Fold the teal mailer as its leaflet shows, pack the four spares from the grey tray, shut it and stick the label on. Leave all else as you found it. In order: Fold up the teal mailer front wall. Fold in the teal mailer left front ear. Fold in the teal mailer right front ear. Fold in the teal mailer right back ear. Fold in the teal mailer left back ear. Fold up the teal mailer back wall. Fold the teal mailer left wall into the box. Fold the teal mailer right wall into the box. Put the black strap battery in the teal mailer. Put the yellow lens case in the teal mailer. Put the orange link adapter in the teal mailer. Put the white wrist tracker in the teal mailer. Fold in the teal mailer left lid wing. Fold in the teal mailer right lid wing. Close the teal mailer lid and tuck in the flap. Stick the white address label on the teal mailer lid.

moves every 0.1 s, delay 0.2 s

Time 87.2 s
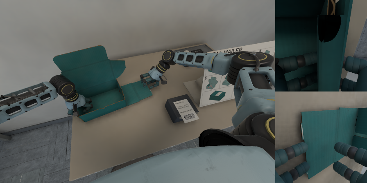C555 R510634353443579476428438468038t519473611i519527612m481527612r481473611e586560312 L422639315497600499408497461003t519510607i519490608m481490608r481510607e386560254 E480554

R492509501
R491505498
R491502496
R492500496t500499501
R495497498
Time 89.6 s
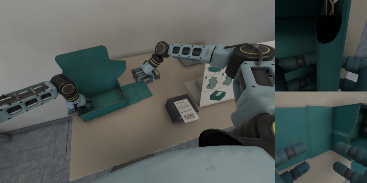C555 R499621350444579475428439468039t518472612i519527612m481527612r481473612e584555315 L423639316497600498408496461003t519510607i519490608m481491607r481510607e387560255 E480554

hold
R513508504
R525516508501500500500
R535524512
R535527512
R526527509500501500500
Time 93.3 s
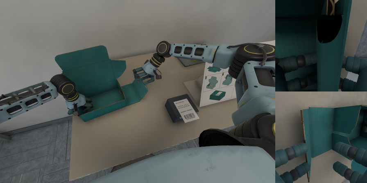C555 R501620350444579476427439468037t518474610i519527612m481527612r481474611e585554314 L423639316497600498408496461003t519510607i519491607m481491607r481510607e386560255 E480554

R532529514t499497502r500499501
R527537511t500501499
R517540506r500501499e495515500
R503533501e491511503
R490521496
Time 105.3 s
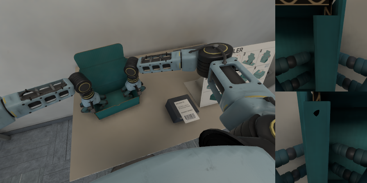C555 R493638342500600500409500458030t519477609i519523609m481523609r481477609e562558321 L441638318500600499409500459030t519523609i519477609m481477609r481523609e395562262 E480554

R520448494 L490448490
R536460490 L479454481
R551474487 L469465471
R559483485 L462473465
R563488484 L458479461
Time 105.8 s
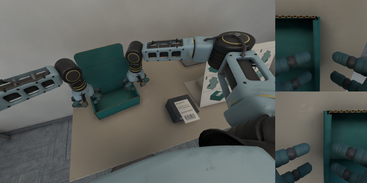C555 R498619341500600501409500458030t519477609i519523609m481523609r481477609e571549319 L439619316500600500409500459030t519523609i519477609m481477609r481523609e390553258 E480554

R564490483 L459482462
R564490483 L470488472
R561491484
R544494489 L494498494
R524497494
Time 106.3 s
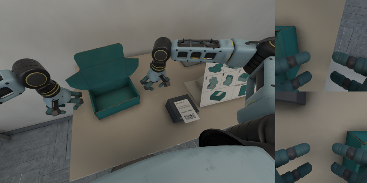C555 R523613335499600501409500458030t519477609i519523609m481523609r481477609e595548308 L423610302500600500409501459030t519523609i519477609m481477609r481523609e378549240 E480554

hold
hold
hold
R501500499
R501500499
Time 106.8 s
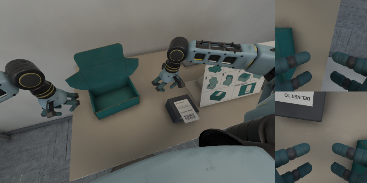C555 R534611333500600500409500458030t519477609i519523609m481523609r481477609e603548300 L421609301500600499409500459030t519523609i519477609m481477609r481523609e378549239 E480554

R501500499
R501499499 L500500498
R501499498
hold
L500499498
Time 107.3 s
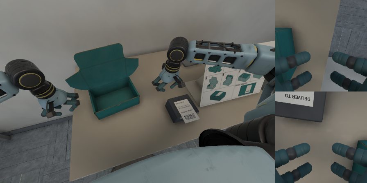C555 R534611333500600500409500458030t519477609i519523609m481523609r481477609e603548300 L421609301500600499409500459030t519523609i519477609m481477609r481523609e378549239 E480554

R501500499
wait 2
Lt500501503i500498503m500498503r500502503
Lt500510513i500489513m500489513r500511513
Lt500524520i500474521m500474521r500526521
Lt500536518i500466519m500466519r500534519
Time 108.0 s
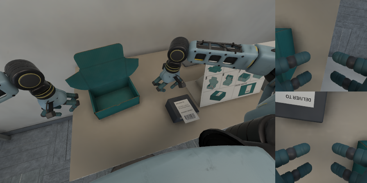C555 R534611333500600500409500458030t519477609i519523609m481523609r481477609e603548300 L421609301500600499409500459031t519524610i519477609m481477609r481523610e377549238 E480554

Lt500530509i500469510m500469510r500531510
Li500483503m500483503r500517503
Lt500507499i500490499m500490499r500510499
Lm500495499
Lt500501500i500497500m500497500
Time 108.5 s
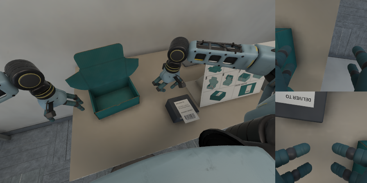C555 R534611333500600500409500458030t519477609i519523609m481523609r481477609e603548300 L421609301500600499409500459109t519564632i519438632m481439631r481562632e377549238 E480554

Rt500498503i500501503m500502503r500498503
Rt500489513i500510513m500511513r500489513
Rt500476520i500526521m500526521r500473521
Rt500465517i500534518m500534518r500466518
Rt500470509i500531510m500530510r500469510
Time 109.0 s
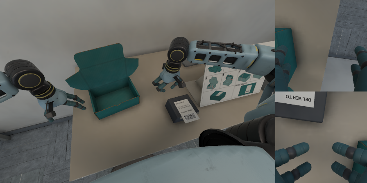C555 R534611333500600500409500458037t519473615i519526613m481526614r481474614e603548300 L421609301500600499409500459112t519566631i519434631m481434631r481566631e377549238 E480554

Rt500483502i500517503m500517503r500483503
Rt500494500i500510500m500510500r500490500
Rt500498499
hold
R500497499e498494501 L500497499e499496501
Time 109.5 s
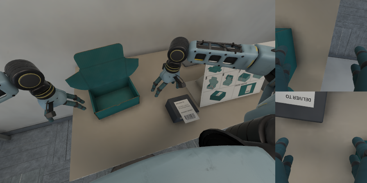C555 R534611333500600500409500458112t519435632i519563632m481563632r481436632e603548300 L421609301500600499409500459112t519566631i519434631m481434631r481566631e377549238 E480554

R500490499e499487501 L500491499e501488501
R500481499e499480501 L500482499e500480501
R500474499e499476501 L500474499e500475501
R500472499e499473501 L500471499e500473501
R500476499e499474501 L500475499e500475501
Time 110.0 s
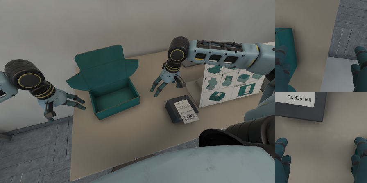C555 R534611333500600500409500458112t519434631i519566631m481566631r481434631e603547300 L421609301500600499409500459112t519566631i519434631m481434631r481566631e377549238 E480554

R500484499 L500484499e500484501
Le500492500
hold
hold
hold
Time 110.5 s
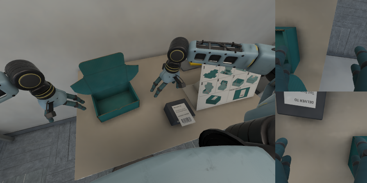C555 R534611333500600500409500458112t519434631i519566631m481566631r481434631e603547300 L421610301500600499409500459112t519566631i519434631m481434631r481566631e377549238 E480554

B500496504
B499488513
B499477525
B499467536
B499457546
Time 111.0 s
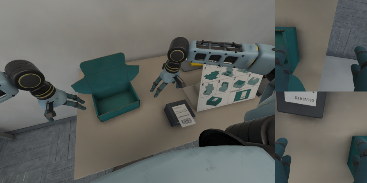C555 R535611333500600500409501458112t519434631i519566631m481566631r481434631e604547299 L422610301500600500409500459112t519566631i519434631m481434631r481566631e378549239 E480554

B499450554
B499443561
B499439566
B499435570
B500434571
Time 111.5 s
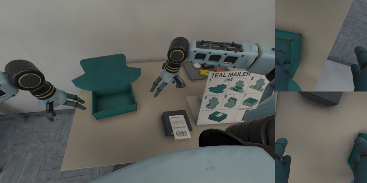C555 R534611333500600500409500458112t519434631i519566631m481566631r481434631e602547297 L421609301500600500409500459112t519566631i519434631m481434631r481566631e375549241 E480554

B500435571
B500437569
B500441564
B499446558
B499454550
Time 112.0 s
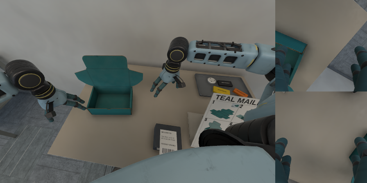C555 R534611333500600500409500458112t519434631i519566631m481566631r481434631e601547297 L421609301500600499409500459112t519566631i519434631m481434631r481566631e374549241 E480554

B499463541
L498500498 B499472531
B499482520
hold
hold
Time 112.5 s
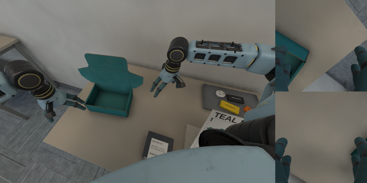C555 R534611333500600500409500458112t519434631i519566631m481566631r481434631e602547299 L421609301500600499409500459112t519566631i519434631m481434631r481566631e376549239 E480554

hold
hold
hold
hold
E492501
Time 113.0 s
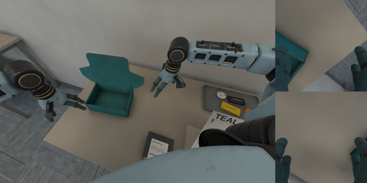C555 R535611333500600500409500458112t519434631i519566631m481566631r481434631e604547300 L421610301500600499409500459112t519566631i519434631m481434631r481566631e378549238 E480554

E469504
E442508
E425511
E430511
E453507
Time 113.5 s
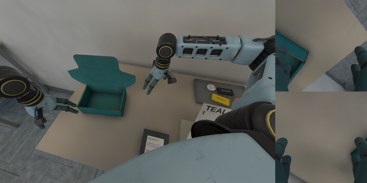C556 R520611337500600500416500446112t519434631i519566631m481566631r481434631e593547314 L412609290500600499415500447112t519566631i519434631m481434631r481566631e377548222 E472556

hold
hold
hold
hold
hold
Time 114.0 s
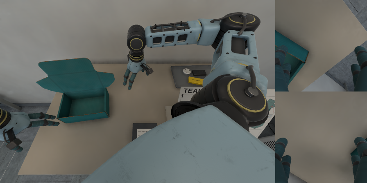C558 R498610339500600500429500430112t519434631i519566631m481566631r481434631e573546332 L402608271500600499428500430112t519566631i519434631m481434631r481566631e382548198 E460557

hold
R513504505500508500500t500509500i500492500m500491500r500509500
R525508511500515500500t500512500i500488500m500488500r500512500
R535511516500522500500t500512500i500489500m500489500
R539512517500523500500t500511500i500490499m500490499r500510499
R539512518500524500500t500512500i500490499m500490499r500510499
R539513517500524500500t500512500i500489500m500490500r500511500
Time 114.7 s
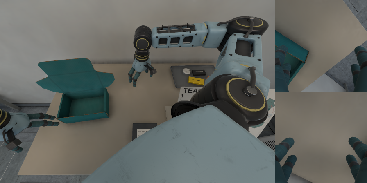C558 R505613343500600500418500443091t519447631i519555632m481555632r481445632e579548329 L402608271500600499428500430112t519566631i519434631m481434631r481566631e382548198 E460557

R538513518500524499500t500511500i500488500m500489500r500512500
R538512517500524499500t500505500i500489500m500488500r500512500
R539512517500524499500t500505500i500495500m500496500r500504500
R539511517501524500500i500496500m500495500r500505500
R540510517501524500500t500503500i500495500m500496500r500504500
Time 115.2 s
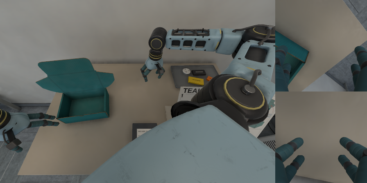C558 R521618351500600500403500474061t519462631i519539631m481539631r481461631e589550320 L402608271500600499428500430112t519566631i519434631m481434631r481566631e381548198 E460557

R540508517501524500500t500508499i500488499m500488499r500513499
R540506516500524499500t500500499i500499500m500499500r500501500
R540504516500524500500t500498500
R541503515500524500500e510503484
R541503515500524500500e510504485
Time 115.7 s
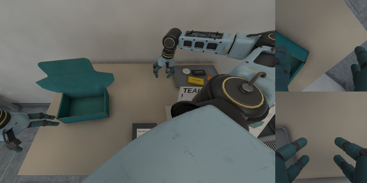C558 R537622358500600500400500508049t519467631i519532631m481533631r481468631e596550313 L402608271500600499428500430112t519566631i519434631m481434631r481566631e381548198 E460557

R541503515500524499500e509504486
R541503515500524499500
R541503515501524499500
R541503515501524499500
R542502515501524500500
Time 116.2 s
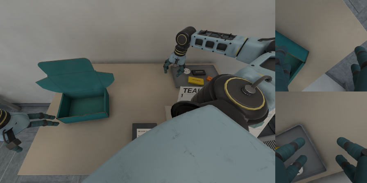C558 R554624365500600499409500542054t519465631i519535631m481535631r481465631e600551307 L402608271500600499428500430112t519566631i519434631m481434631r481566631e381548198 E460557

R542502515500524500500
R541502515500524500500
R541503515500524499500
R541503515501524499500
R541503515501524499500e498503503
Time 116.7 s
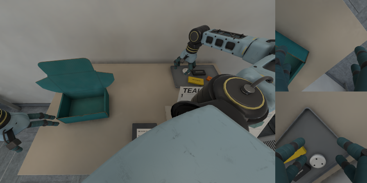C558 R571625372499600499429500570054t519465631i519535631m481535631r481465631e601551304 L402608271500600499428500430112t519566631i519434631m481434631r481566631e381548198 E460557

R541503514501524499500e498503503
R541503514500524500500e496503506
R541505512500524500500
R541506512500524499500
R541508510501524499500
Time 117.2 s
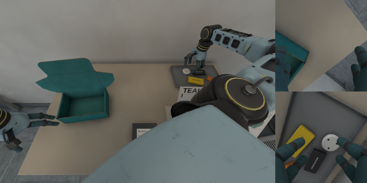C558 R589627378499600500457500590054t519465631i519535631m481535631r481465631e601552305 L402608271500600499428500430112t519566631i519434631m481434631r481566631e381548198 E460557

R540509510501524499500
R537509507501521499500
R530508506501517499500
R519505503501511499500
R510502501
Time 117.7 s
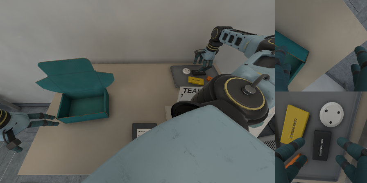C558 R605631383499600500489500599054t519465631i519535631m481535631r481465631e597552310 L402608271500600499428500430112t519566631i519434631m481434631r481566631e381548198 E460557

hold
hold
R500499499500500500500
hold
hold
hold
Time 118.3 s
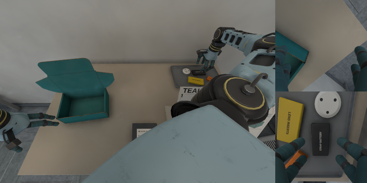C558 R609632384500600500496500600054t519465631i519535631m481535631r481465631e596552312 L402608271500600499428500430112t519566631i519434631m481434631r481566631e381548198 E460557

R502518497
R505535496500501500500
R506540496
R505532498
R503518499
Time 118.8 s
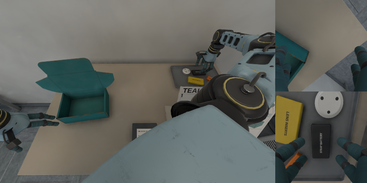C558 R609637383500600500496500600054t519465631i519535631m481535631r481465631e594552314 L402608271500600500428500430112t519566631i519434631m481434631r481566631e381548198 E460557

hold
hold
Rt500505500i500495500m500495500r500505500
hold
Rt500505500i500495500m500495500r500505500
